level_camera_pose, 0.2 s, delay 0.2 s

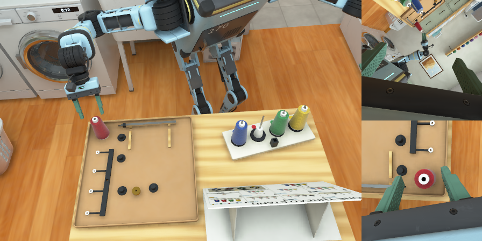R -375 854 620, 12 87 -48, -97 -1 -25, 62. L 541 690 644, -91 38 -15, -19 -73 -65, 110. Base. Camera 1008, -5 83 56, 100 6 0
R406714405512587452403499475062 L635673411409538485481427435110 B500500500

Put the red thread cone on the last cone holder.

R406716405512587452403499475062
